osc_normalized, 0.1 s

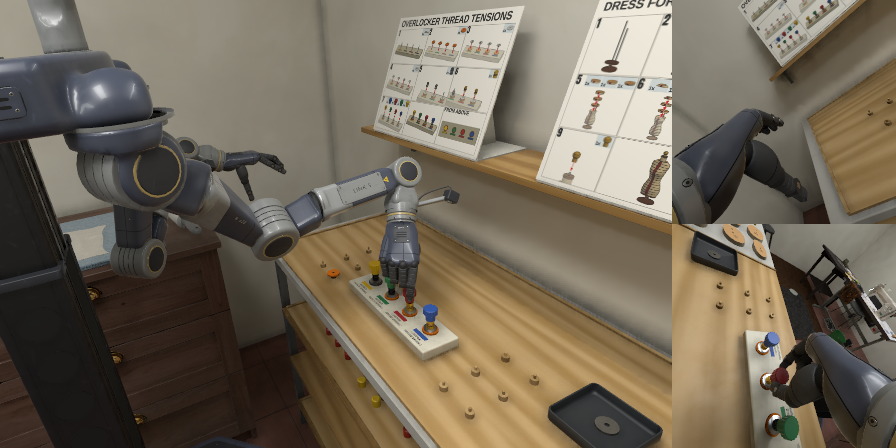R 522 -179 89, 0 -1 -100, -58 -81 1, 12, tips 17 28 124, 16 65 126, 6 45 62, -10 43 56, -22 42 51. L 399 351 201, 50 0 -87, -87 0 -50, 96, tips 15 12 123, 21 -106 124, 4 -106 125, -13 -107 122, -28 -104 102. Base. Camera 93 -819 589, 36 84 -41, 90 -43 -8

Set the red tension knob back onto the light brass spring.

[0.006, 0.002, -0.006, 0.003, -0.002, 0.058, 0.71, 0.001, -0.008, 0.000, -0.001, 0.008, 0.001, 0.000, 0.000, 0.000, 0.000, 0.000, 0.000, 0.000, 0.000, 0.000, 0.000, 0.000, 0.000, 0.000, 0.000, 0.000, -1.00, 0.000, 0.000, 0.000, 0.000, 0.000, 0.000, 0.000, 0.000, 0.000, 0.000, 0.000, 0.000, 0.000, 0.000, 0.000, 0.000, 0.000, 0.000]
